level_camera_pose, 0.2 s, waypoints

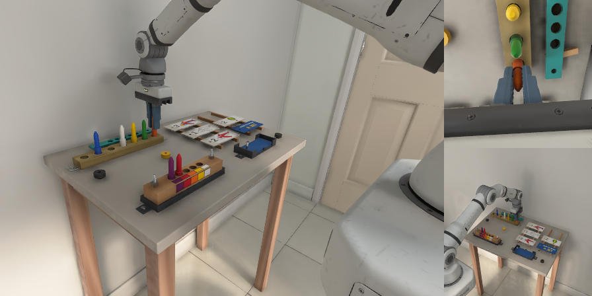R -187 272 748, -1 100 1, -79 -1 61, 11. Base. Camera 1090, 3 41 91, 100 -7 0
R453568437499600501421499561011 B500500500

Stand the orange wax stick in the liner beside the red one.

R454560436499600501421499561009
